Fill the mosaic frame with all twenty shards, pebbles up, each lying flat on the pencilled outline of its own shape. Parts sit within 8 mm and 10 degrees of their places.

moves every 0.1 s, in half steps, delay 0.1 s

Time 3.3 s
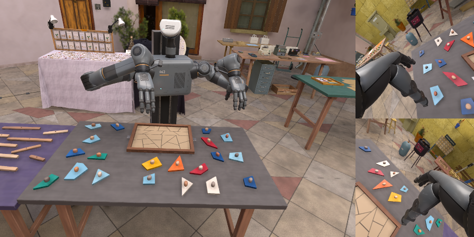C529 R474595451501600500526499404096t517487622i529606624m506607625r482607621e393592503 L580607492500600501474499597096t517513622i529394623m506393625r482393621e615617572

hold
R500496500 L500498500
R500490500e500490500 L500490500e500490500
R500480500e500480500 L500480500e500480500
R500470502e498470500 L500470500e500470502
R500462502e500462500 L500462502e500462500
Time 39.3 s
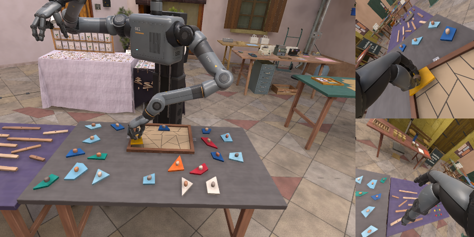C529 R368535481500600499451499413096t517487622i529606623m506607625r487540567e347533575 L456653469500600500598500517007t517464623i525438625m506442624r486458557e562577492

L508504501502502502500
L512508500502504502500
L510516501
L502520500
L497520496
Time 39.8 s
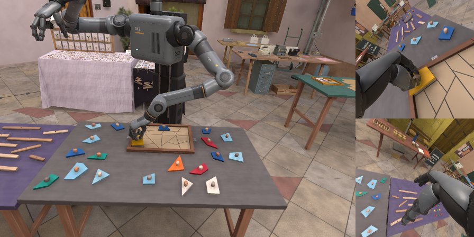C529 R368535481500600499451499413096t517487622i529606623m506607625r487540567e347533575 L458655469500600501599500516007t517464623i525438625m506442624r486458557e563576492

L493514493
L493508495
L498506498
L500502500
hold
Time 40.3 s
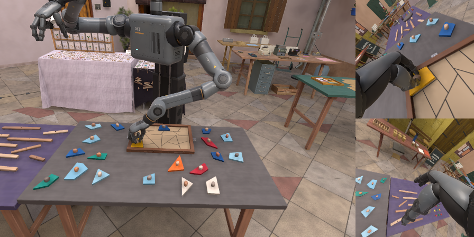C529 R368535481500600499451499413096t517487622i529606623m506607625r487540567e347533575 L457658468500600501599500516007t516464623i525439625m506442624r486458557e561578492

hold
L500502500t502490497i499507498m500504499
Lt501497499i500502499m500501499
Lt500501500i500499500m500499500
Li500498500m500498500
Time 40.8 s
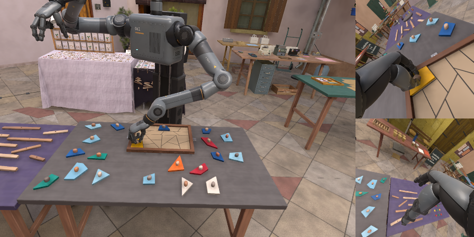C529 R368535481500600499451499413096t517487622i529606623m506607625r487540567e347533575 L457659468500600501599500516009t517465623i525438625m506442624r486458557e561578492

Lt500501500i500498500m500498500
L498496500t500502500i500498500m500497500
L498472500t500506500i500495500m500494500r500501501
L491446505498504500500t500508500i501495500m500493500r500501505
L463440521498518498500i500497500m500494500r500502506
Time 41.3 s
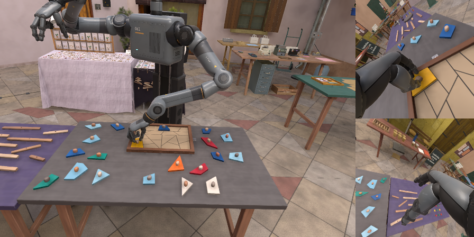C529 R368535481500600499451499413096t517487622i529606623m506607625r487540567e347533575 L455651469500600500599500513024t516473624i525432625m506434624r487459560e562576491

L432450538500532498500r500501506
L410472549500542500500r500501505
L400492554502546500500
L397502557502548500500r500500502
L397502557500550500500
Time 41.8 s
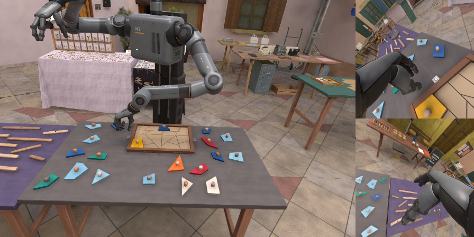C529 R368535480500600499451499413096t517487622i529606623m506607625r487540567e347533575 L433647481500600500597500477027t516475623i525432625m506432624r487460566e543578477

L399502556500550500500
L397502557500550500500
L399504556500548500500
L397504557500548502500
L398502554500550500500
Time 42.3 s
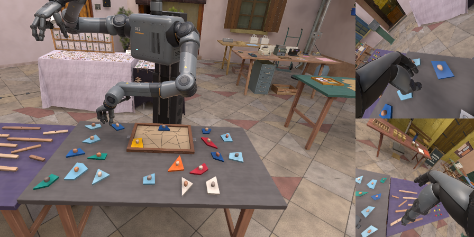C529 R368535480500600499451499413096t517487622i529606623m506607625r487540567e347533575 L403648497500600500574500433027t516475623i525432625m506432624r487460566e508578471

L400502552500548500500
L410506551500542502500
L425514543500534502500
L453524527500522500500
L480530513500512500500
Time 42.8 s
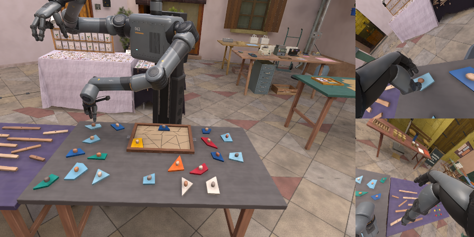C529 R368535481500600499451499413096t517487622i529606623m506607625r487540567e347533575 L384652508501600500550500413027t516475623i525432625m506432624r487460566e477574482

L496522501
hold
hold
L500500500
L500502500t500497500i500503500m500502500
L500518498t500495500i500505500m500504500
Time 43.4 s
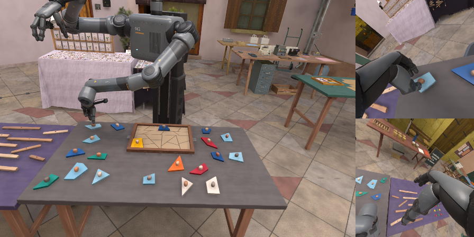C529 R368535481500600499451499413096t517487622i529606623m506607625r487540567e347533575 L384654508500600500549500413027t516475624i525432625m506432624r487460566e475575484

L499534496i500505500m500504500
L500534498t500496500i500505500m500504500e490500516
L500524500500498502500t500496500i500505500m500504500e491496505
L502514500t500496500i500505500m500504500e494496499
L500506500t500496500i499505500m500505500e496494499
